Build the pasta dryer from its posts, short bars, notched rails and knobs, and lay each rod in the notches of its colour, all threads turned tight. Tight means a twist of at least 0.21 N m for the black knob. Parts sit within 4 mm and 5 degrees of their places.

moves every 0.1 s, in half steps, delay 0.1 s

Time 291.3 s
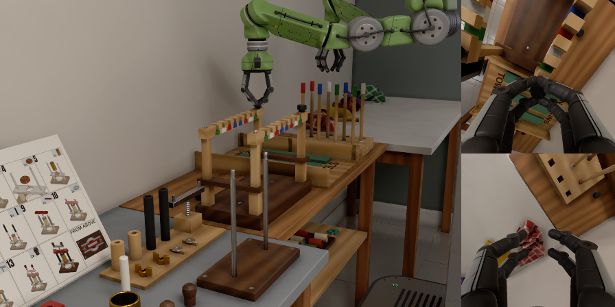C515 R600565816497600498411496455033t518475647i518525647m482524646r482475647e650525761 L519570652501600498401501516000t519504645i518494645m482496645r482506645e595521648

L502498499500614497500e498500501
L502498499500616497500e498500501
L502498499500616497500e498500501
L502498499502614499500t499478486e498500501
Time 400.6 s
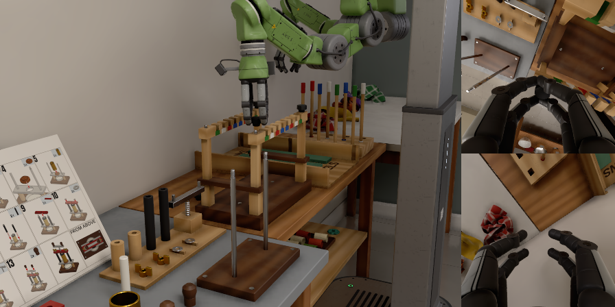C515 R558565816497600498411497455033t518475646i518525647m482524646r482475647e607526762 L515566571505599488511511599000t520504645i518494645m482497646r482507646e564532627

L501500494493478498500
L502500496496486498500
L502498499497494500500
hold
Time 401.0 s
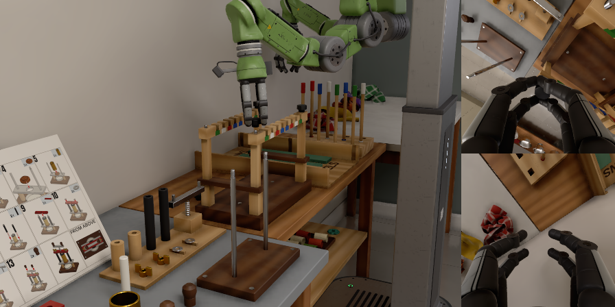C515 R558565816497600498411497455033t518475647i518525647m482524646r482475647e607526762 L514566570509598484495516599000t520504645i518494645m482497646r482507646e563533627

hold
hold
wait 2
L502504499
L502508499
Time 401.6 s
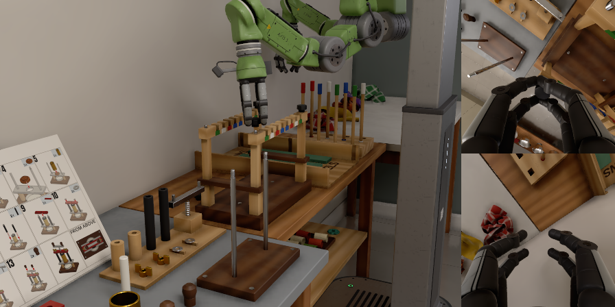C515 R558565816497600498411497455033t518475646i518525647m482524646r482475647e607526762 L514566570509598483495517598000t520504645i518494645m482497646r482507646e563533627

L503508500
L503506500
L503506500
L502504499
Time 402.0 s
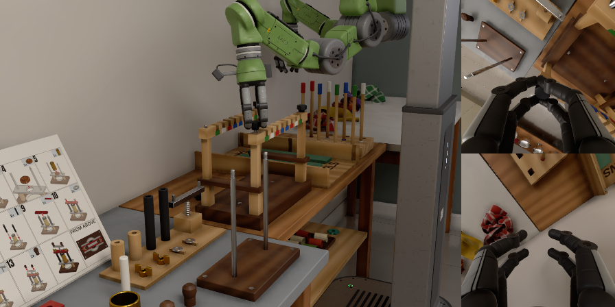C515 R558565816497600498411497455033t518475647i518525647m482524646r482475647e607526762 L514568570509598484495517598000t520504645i518494645m482497646r482507646e563534627

L503504500
hold
L501502502500506500500
L500502500500514500500
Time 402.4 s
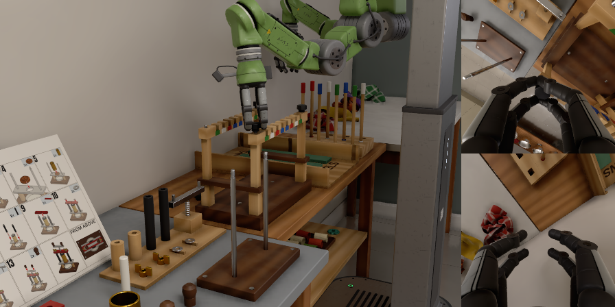C515 R558565816497600498411497455033t518475646i518525647m482524646r482475647e607526762 L514569570509598483495517598000t520504645i518494645m482497646r482507646e563535628

L500500500500522500500
L502500499500530500500
L500500500500536500500
L501500502500538500500
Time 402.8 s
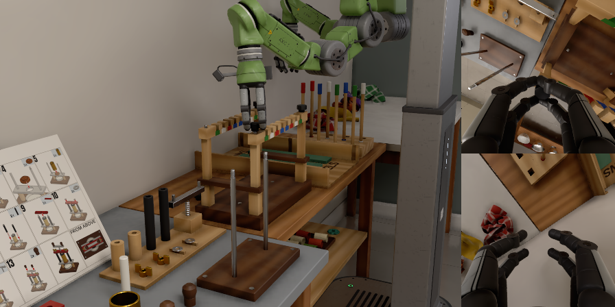C515 R558565816497600498411497455033t518475646i518525647m482524646r482475647e607526762 L514569570506598482513517598000t520503645i518494645m482497646r482507646e564536628

L501500502500540500500
L501500502500540500500
L500500500500540500500
L500500500500540500500
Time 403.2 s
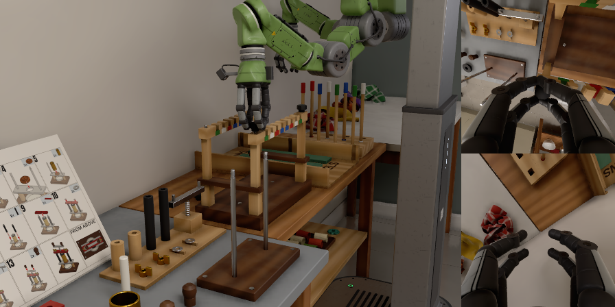C515 R558565816497600498411497455033t518475647i518525647m482524646r482475647e607526762 L513569571501598481540517590000t520503645i518494645m482497646r482507646e566536630

L503500500500540500500
L501500502501540502500
L501500502501540502500
L501500502500540500500
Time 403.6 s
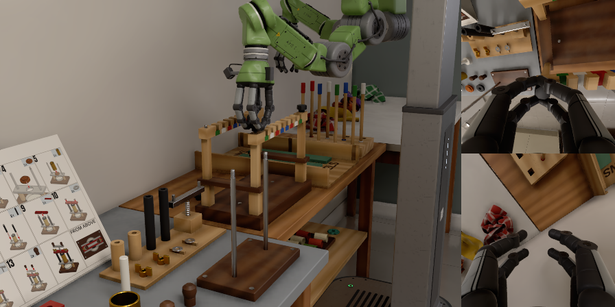C515 R558565816497600498411497455033t518475646i518525647m482524646r482475647e607526762 L513569571495598482565517574000t520503645i518494645m482497646r482507646e568537631

L501500502500540500500
L501502502500540500500
L501500502500538500500
L501500502500540500500
